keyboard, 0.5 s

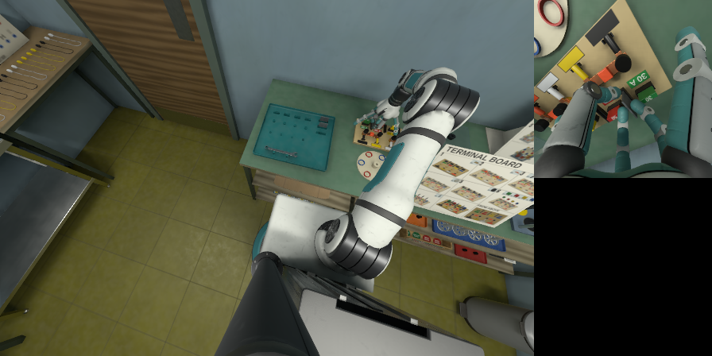R 559 758 592, 0 100 -1, 30 1 95, 24, tips 0 -19 146, 101 -33 139, 12 17 146, -12 17 146, -100 -33 139. Base. Camera 818, 0 93 36, 100 0 0

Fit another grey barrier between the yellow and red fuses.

> a97 r17 w19 e32 z3 thumb 0 -1 1 index 5 -2 -4 middle -2 -1 0 ring 2 -2 0 little -6 -2 -5
